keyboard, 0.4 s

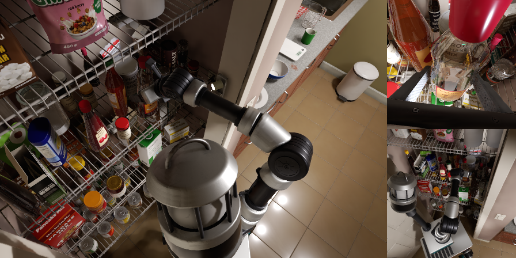R -123 736 628, -46 73 51, 74 0 67, 94. Camera 1248, 7 84 54, 100 -8 0

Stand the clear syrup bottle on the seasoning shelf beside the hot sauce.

> d12 r6 s13
